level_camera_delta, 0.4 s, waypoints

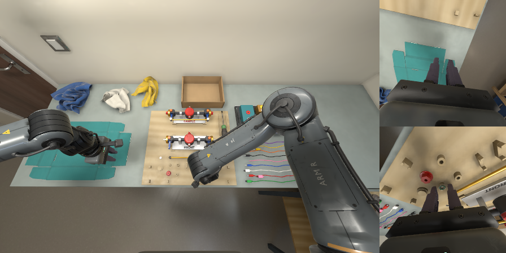R 101 737 117, 17 94 30, -86 0 50, 26. L -332 598 129, 0 100 0, 0 0 -100, 21. Base. Head 0 66. Camera 769, 0 91 41, 100 0 0

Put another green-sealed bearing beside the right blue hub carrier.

R500500500500500500474 L500500500 B500500500
